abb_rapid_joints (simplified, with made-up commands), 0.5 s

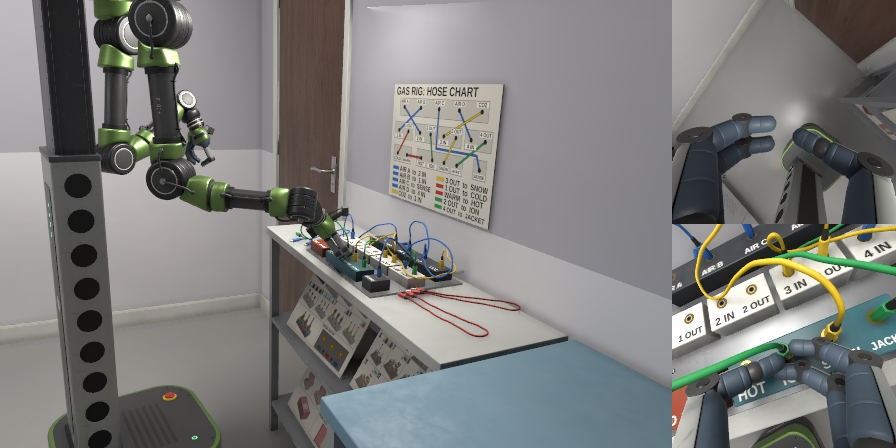R joints 39 -4 92 59 -72 52, 519 -408 894, 61 -15 -78, -41 -90 -15, 0, tips 0 -8 127, 12 13 132, -12 -5 127. L joints 26 -14 140 27 -109 100, 358 341 1058, 11 33 -94, 48 -84 -24, 16, tips 0 17 130, 12 -16 131, -12 -16 130. Torso joints 744. Base. Camera -301 -1566 1334, 54 80 -24, 83 -55 3
T_ROB_R: MoveAbsJ [38.6,-4.4,91.9,59.2,-72.2,52.5], v10, fine, tool0;
T_ROB_R: g_MoveTo 0.0;
T_ROB_R: Set_thumb [0.0,-7.8,126.7];
T_ROB_R: Set_index [11.5,12.7,131.9];
T_ROB_R: Set_middle [-11.5,-5.3,126.7];
T_ROB_L: MoveAbsJ [25.7,-14.2,140.4,27.1,-109.4,100.2], v10, fine, tool0;
T_ROB_L: g_MoveTo 16.1;
T_ROB_L: Set_thumb [0.0,17.1,129.8];
T_ROB_L: Set_index [11.5,-16.0,130.7];
T_ROB_L: Set_middle [-11.5,-16.1,130.5];
Set_torso [743.8];
Set_base [0.0,0.0,0.0];

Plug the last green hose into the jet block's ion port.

T_ROB_R: MoveAbsJ [38.8,-4.7,92.6,59.0,-72.8,53.1], v10, fine, tool0;
T_ROB_R: g_MoveTo 4.9;
T_ROB_R: Set_thumb [0.0,-14.3,127.4];
T_ROB_R: Set_index [11.5,18.3,132.0];
T_ROB_R: Set_middle [-11.5,4.5,127.6];
T_ROB_L: Set_thumb [0.0,17.6,130.0];
T_ROB_L: Set_index [11.5,-15.5,131.1];
T_ROB_L: Set_middle [-11.5,-15.3,130.9];
